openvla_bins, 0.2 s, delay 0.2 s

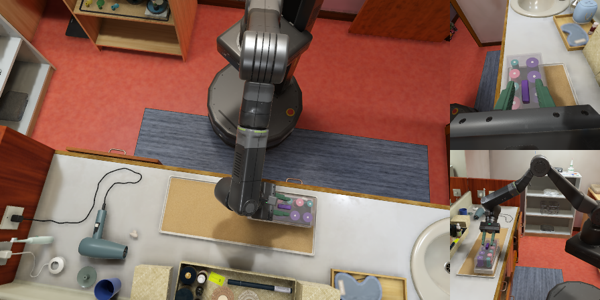R 193 182 931, 79 27 54, -14 95 -27, 37. Camera 1073, 0 -27 -96

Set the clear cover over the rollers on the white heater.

115 119 103 128 128 128 85
